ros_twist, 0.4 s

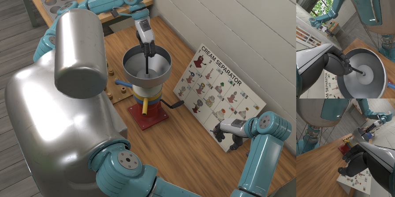R 421 -239 379, 0 -1 -100, -24 97 -1, 30, tips 15 24 124, 21 69 125, 5 70 125. L 386 228 410, 1 -2 -100, 2 100 -2, 15, tips 15 -30 124, 21 -60 125, 4 -61 126. Base. Camera -66 -584 1333, 30 53 -80, 86 -50 -1

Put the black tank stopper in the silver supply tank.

right_twist: {linear: {x: 0.000, y: 0.000, z: 0.000}, angular: {x: 0.00, y: 0.00, z: 0.00}}
right_gripper: {position: 0.030}
right_thumb: {thumb_x: 0.000, thumb_y: 0.000, thumb_z: 0.000}
right_index: {index_x: 0.000, index_y: 0.000, index_z: 0.000}
right_middle: {middle_x: 0.000, middle_y: 0.000, middle_z: 0.000}
left_twist: {linear: {x: 0.000, y: 0.000, z: -0.017}, angular: {x: 0.00, y: 0.00, z: 0.00}}
left_gripper: {position: 0.001}
left_thumb: {thumb_x: 0.000, thumb_y: 0.000, thumb_z: 0.000}
left_index: {index_x: 0.000, index_y: 0.000, index_z: 0.000}
left_middle: {middle_x: 0.000, middle_y: 0.000, middle_z: 0.000}
cmd_vel: {linear: {x: 0.000, y: 0.000}, angular: {z: 0.000}}
